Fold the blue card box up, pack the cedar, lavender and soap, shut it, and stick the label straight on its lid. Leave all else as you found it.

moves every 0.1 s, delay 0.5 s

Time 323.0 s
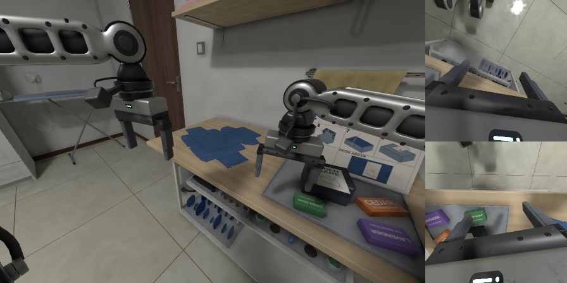C526 R547565325500600500410500544110e591520268 L464544327500600500410500543110e402494289 E526527

hold
B500500502
B500500508
B500500516
B501500524
R499500500 B501500531
L499500500 B501500538
B500500546
B501500552
B501500558
R500500501 B501500564
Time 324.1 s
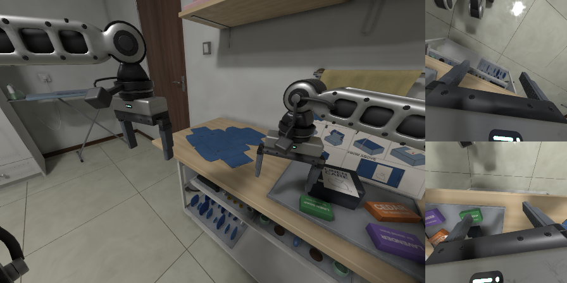C526 R547565325500600500410500544110e591520268 L464544327500600500410500543110e402494289 E526527

B501500569
R499500500 B502500573
L500500500 B502500577
B501500580
L499500499 B501500582
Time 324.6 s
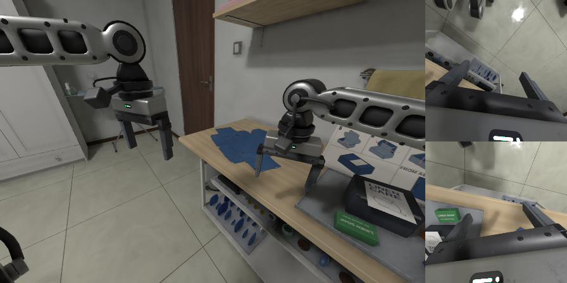C526 R547565325500600500410500544110e590520271 L463544327500600500410500543110e400495287 E526527

B502500584
B502500585
B502501585
B501501584
B501500582
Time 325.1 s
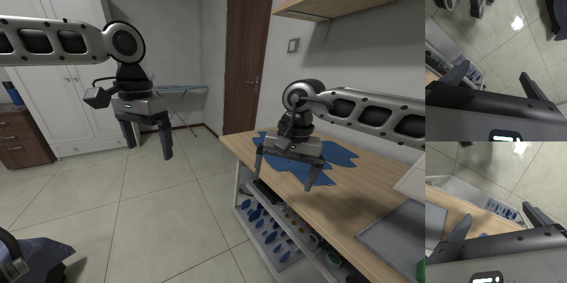C526 R547565325500600500410500544110e589520271 L463544327500600500410500543110e400495286 E526527

B501500580
B502500577
B502500573
B501500569
B501500564
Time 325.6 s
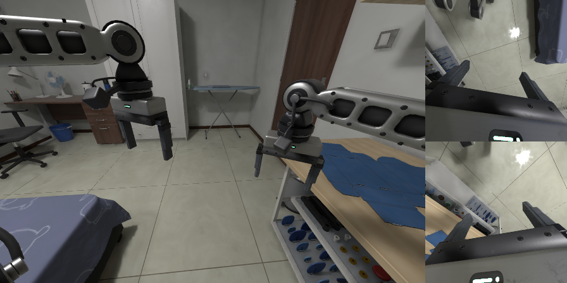C526 R547565325500600500410500544110e591520268 L463544327500600500410500543110e402495289 E526527

L500500500 B501500559
L501500501 B501500552
B501500546
B501500539
B501500532
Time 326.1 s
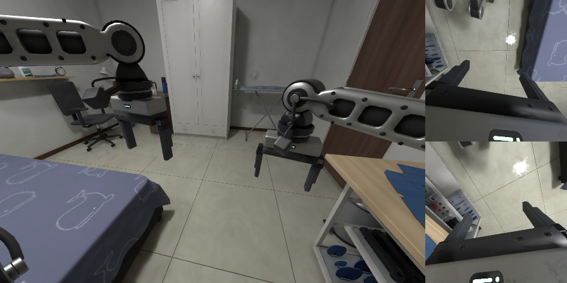C526 R547565325500600500410500544110e590520271 L463544327500600500410500543110e400495287 E526527

R501500499 B500500524
L501500500 B500500516
B500500508
B503500501
B509500496
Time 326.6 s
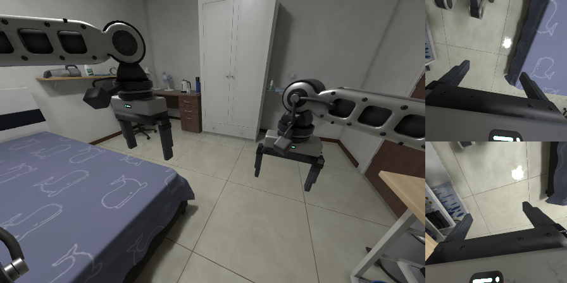C526 R547565325500600500410500544110e591520269 L463544327500600500410500543110e402495289 E526527

B517500492
B526500488
B535499483
B543499480
L501500501 B550499477
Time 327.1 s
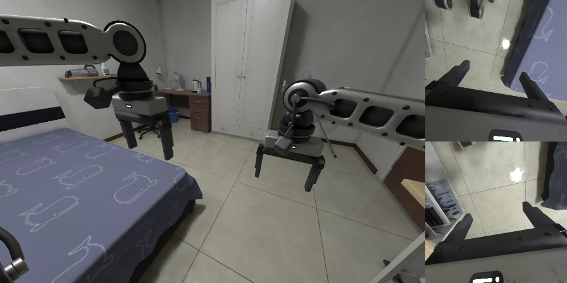C526 R547565325500600500410500544110e592520269 L464544327500600500410500543110e403494290 E526527

R501500500 B556499474
B561498471
B565498469
L501500500 B568498468
B570498467
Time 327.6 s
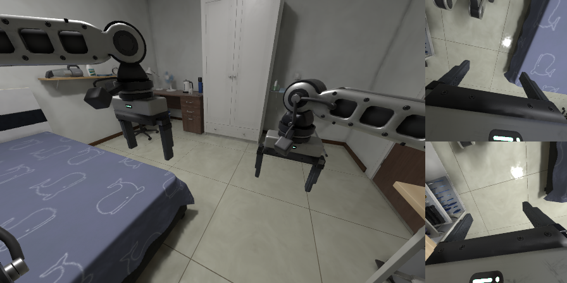C526 R547565325500600500410500544110e591520268 L464544327500600500410500543110e402494290 E526527

B572498466
B571498466
B570498467
B567498468
L500500500 B563498470
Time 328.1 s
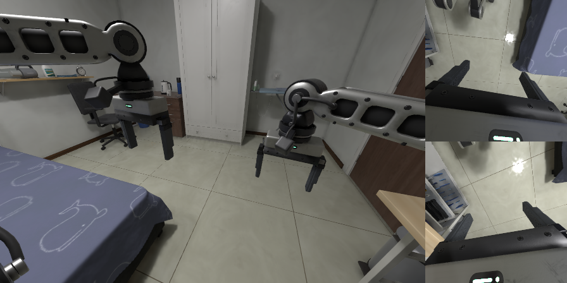C526 R547565324500600500410500544110e592520268 L464544327500600500410500543110e403494289 E526527

B559498472
B553499475
R500500500 B547499478
B540499481
L499500499 B532500485
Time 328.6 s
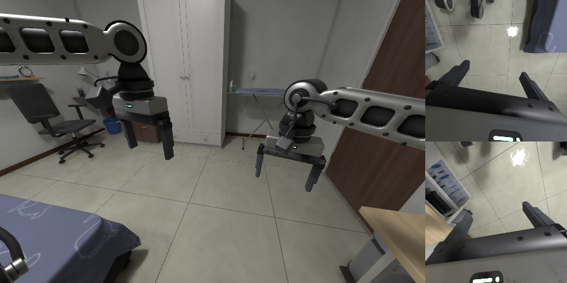C527 R547565324500600500410500544110e593520270 L464544327500600500410500543110e405494293 E526527

R499500500 B523500489
B514500493
hold
B501500496
B500500489
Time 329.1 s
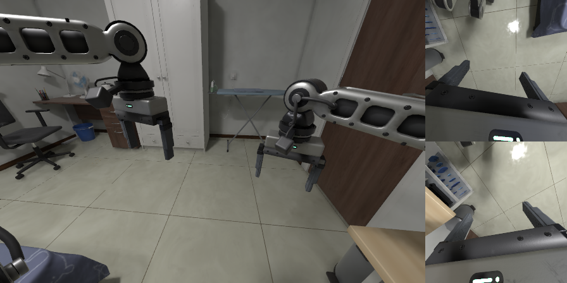C527 R547565324500600500410500544110e592520269 L464544327500600500410500543110e403494291 E526527

B500500479
R501500500 L501500500 B500500470
B500500463
R501500500 L501500500 B500500455
R501500500 B500500448
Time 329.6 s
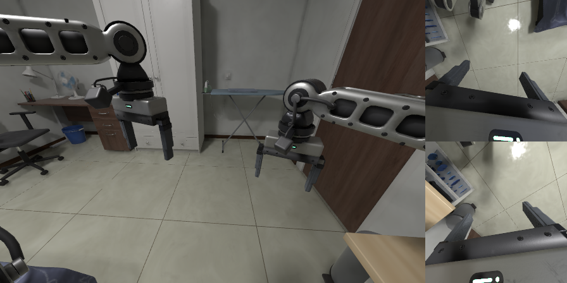C526 R547565325500600500410500544110e591520268 L464544327500600500410500543110e402494289 E526527

B500500441
B500500436
L501500501 B500500431
B500500426
R501500500 B500500422
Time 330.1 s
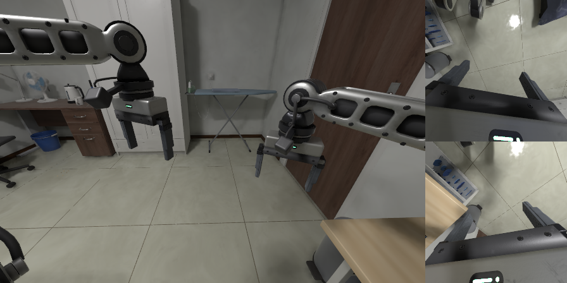C526 R547565325500600500410500544110e593520266 L464544327500600500410500543110e404494291 E526527

B500500419
B500500417
B499500416
B499500417
R500500499 B500500418
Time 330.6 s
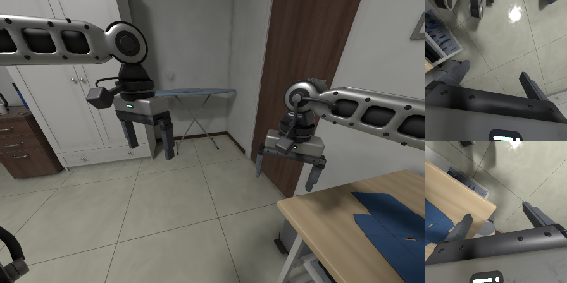C526 R547565324500600500410500544110e592520268 L464544327500600500410500543110e403494290 E526527

B500500419
B500500421
B499500424
B500500429
B500500434
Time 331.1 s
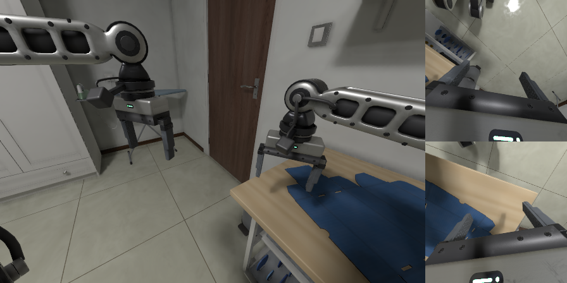C526 R548565325500600500410500544110e592520268 L464544327500600500410500543110e403494290 E526527

B500500440
R499500500 B499500447
L499500499 B500500454
B500500461
R500500501 B500500469
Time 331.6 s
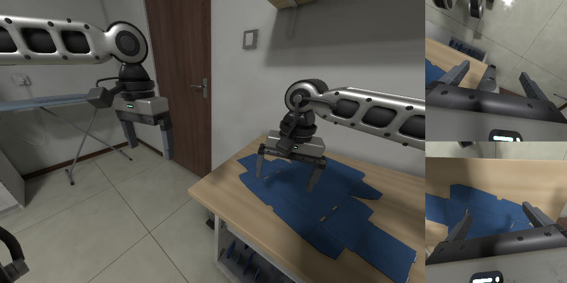C526 R548565324500600500410500544110e593520266 L464544327500600500410500543110e405494292 E526527

B500500477
R499500500 B500500486
L499500500
R499500500
hold
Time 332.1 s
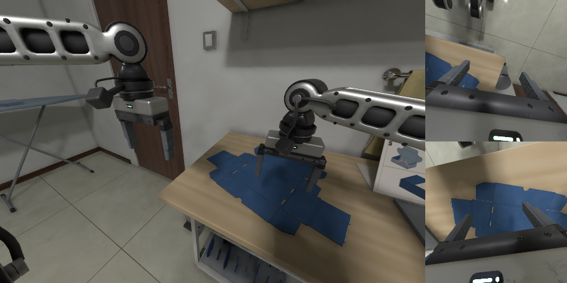C526 R547565324500600500410500544110e592520267 L464544327500600500410500543110e403494290 E526527

hold
hold
E491506
E468523
E436545
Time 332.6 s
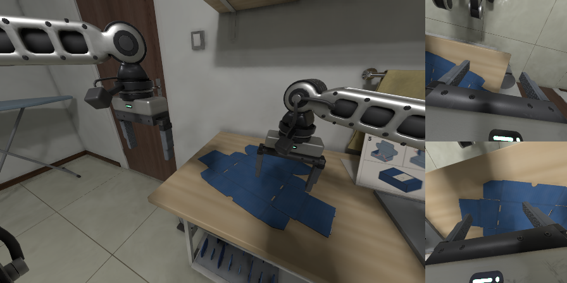C526 R547565325500600500410500544110e592520268 L464544327500600500410500543110e402494289 E526527

E408564
E397572
E407565
E436545
hold
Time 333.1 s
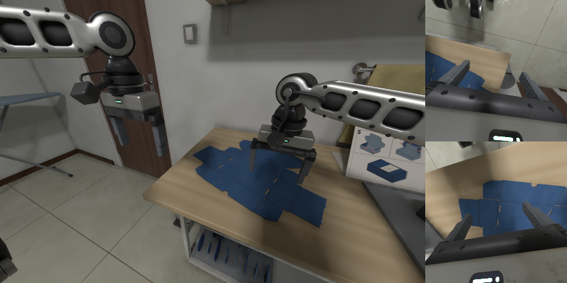C531 R537563329500600500406500534110e587518278 L453543323500600500406500533110e396493279 E520531

hold
hold
hold
hold
hold
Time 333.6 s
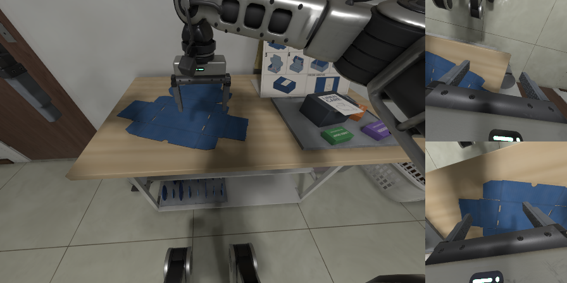C548 R492557338500600500400500491110e558512312 L418537297500600500400500491110e385487233 E495548

hold
R499500499
R496501497499501502500
R492502494497503505500
R488503492494505508500e503505501
R483503488492507510500e502504501
R478503484490509513500e504505501
R474501481488512515500e506507501
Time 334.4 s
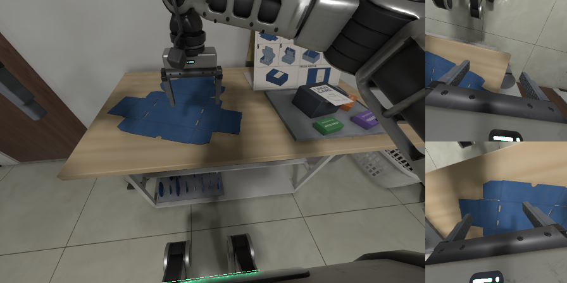C549 R489557337499600500400499490110e557512313 L417536296500600500401500490110e385486232 E494549

R470497478484514517500e505512502
R467491476480516518500e505514502
R466486475476519519500e506513502
R465479476472522519500e508513501
R465472478468524519500e508515501
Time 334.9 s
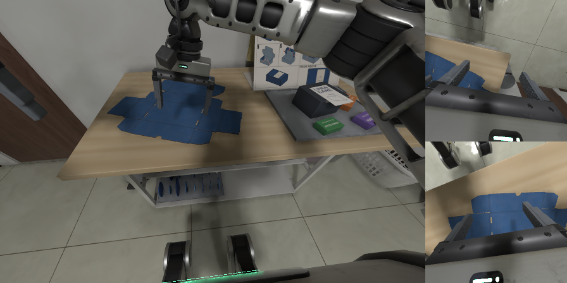C549 R479559330478596486403479507110e559515314 L417536296500600500401500490110e385487232 E494549

R467465483463525519500e511516500
R471458490458526518500e511519500
R475454499453527516500e510519500
R481452509448527515500e510521499
R488454521443526514500e512520498
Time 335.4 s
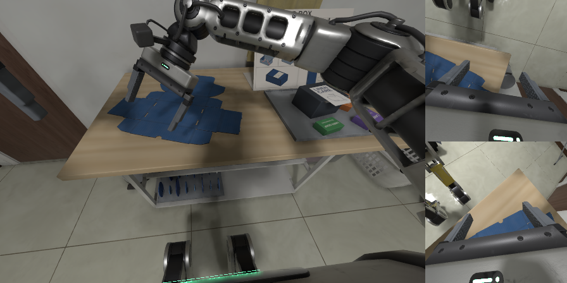C549 R461550317439569462425463555110e562522314 L417536296500600500401500490110e385487232 E494549

R494457532440525514500e512520497
R499465541441523512500e509519497
R502475547445522511500e508514497
R503484548453522509500e503506499
R500493545464523505500
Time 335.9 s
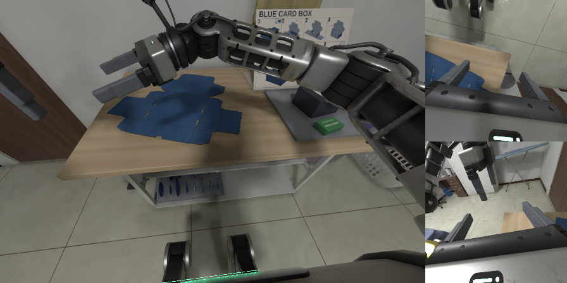C549 R450528317409517463465511593110e567530314 L417536296500600500401500490110e385487232 E494549

R498500541474523501500
R497506536482523496500e490486503
R498512531486523491500e488484503
R501519526488522486500e490481503
R506525521488522484500e490480502 Le500500500
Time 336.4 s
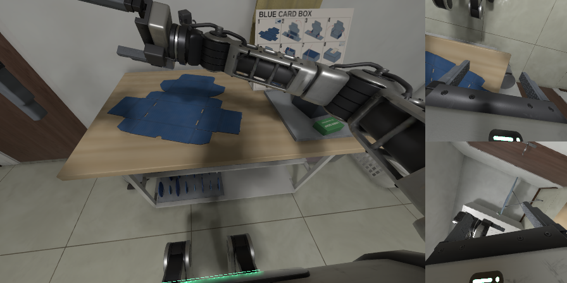C549 R449514342403482514490588547110e570536313 L417536296500600500401500490110e385487232 E494549

R514529519486522483500e490481501
R523532518483522484500e493480500
R534536518478523486500e498481499
R546538517473526489500e503483498
R556536513470529493500e508482497
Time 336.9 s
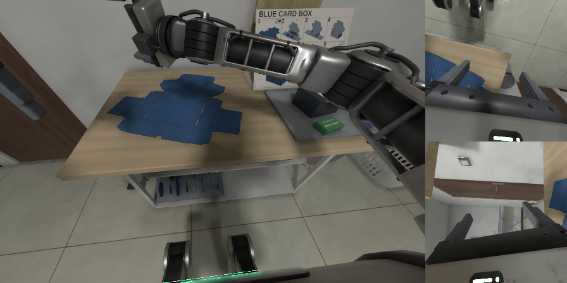C549 R450522358417507555521596519110e566527314 L417536296500600500401500490110e385486232 E494549

R560533508470531496500e512483496
R559528502472531498500e512486496
R556524496474530499500e511488496
R551519490477529499500e510489496
R545515487479526499500e510491496
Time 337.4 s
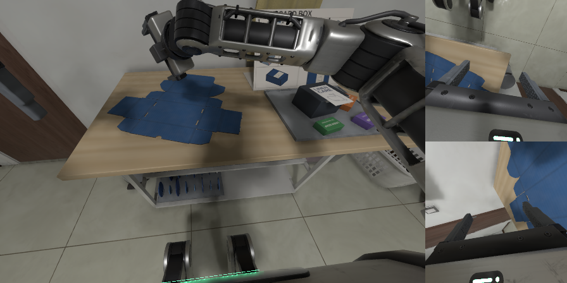C549 R470541367453552571538585463110e566518314 L417536296500600500401500490110e385486232 E494549

R539511486482523499500e509492496
R534508486485520498500e506493497
R529505486487517498500e506494497
R523503487489514498500e504495498
R517502489492511498500e504496498
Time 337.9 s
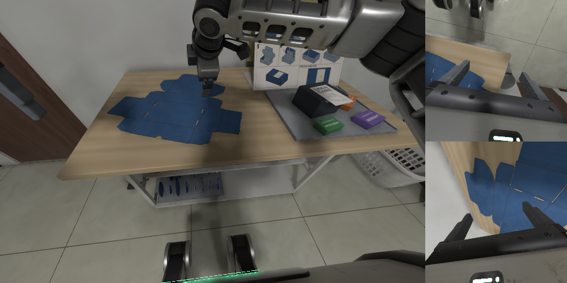C549 R498553364489583555506556417110e572512311 L417536296500600500401500490110e385486232 E494549

R512501492495507498500
R507501495497504499500
R503500498
hold
hold
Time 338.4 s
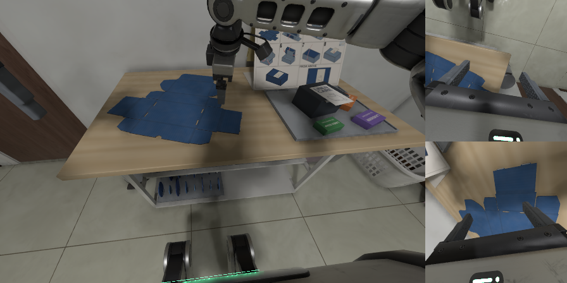C549 R512555357506593536482537409110e576509310 L417536296500600500401500490110e385486232 E494549

hold
L499500500
L496499501501500499500
L492499503503501498500
L488499505504501497500e495507492
L483498507505501496500e495509489
L479498508507502496500e492514487
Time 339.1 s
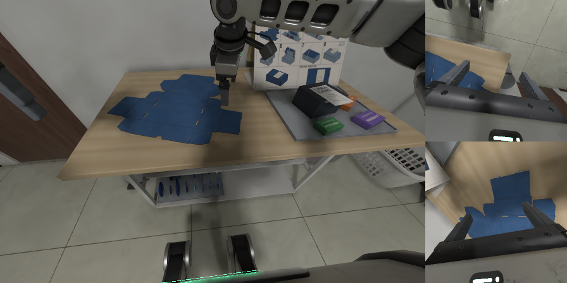C549 R514555356508594534479534409110e577509310 L417537296500600500401500490110e385487232 E494549

L475500508509503495500e490519486
L472502509510504494500e489522486
L470505511511504494500e489526487
L469508512511505495500e489530490
L469512514512507495500e489535493
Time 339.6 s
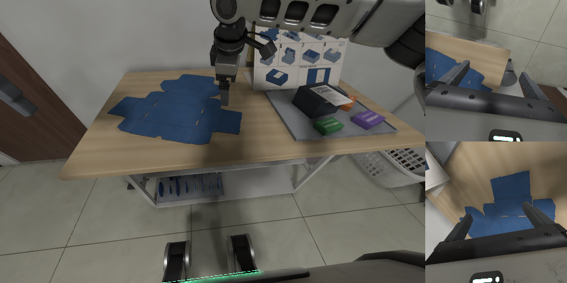C549 R514555356508594534479534409110e576509310 L412536298505600506401505491110e383490229 E494549

L470517516512509496500e490536497
L473521519512511497500e491539503
L479524523513513498500e493538507
L485528527513514499500e494537513
L492529532512516501500e496538520
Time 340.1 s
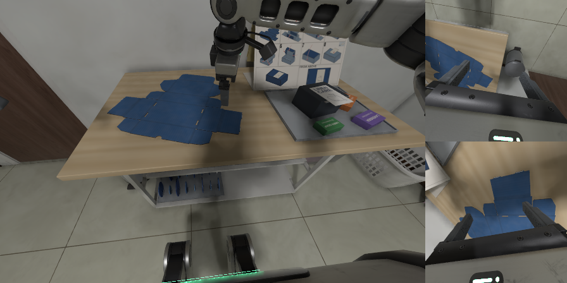C549 R514555356508594534479534409110e577509310 L396538304517595525402517502110e376507221 E494549

L500529537512519503500e499535527
L508528541512520505500e502528532
L515525544512522508500e505524536
L521520546512523511500e507516539
L525516546512524513500e510511541
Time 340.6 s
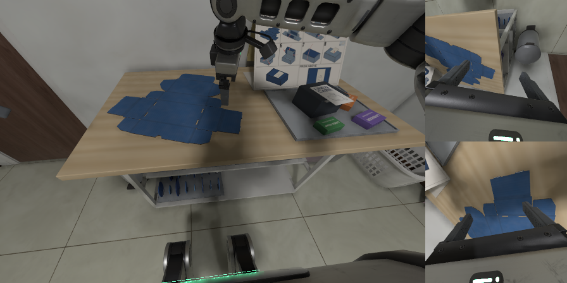C549 R514555356508594534479535409110e577508310 L384550316530586541406519529110e372528227 E494549

L528510546512524515500e512504542
L530506544511524516500e514498541
L530499542511523518500e515492539
L529495539511522519500e516488537
L526491535510521519500e517488533
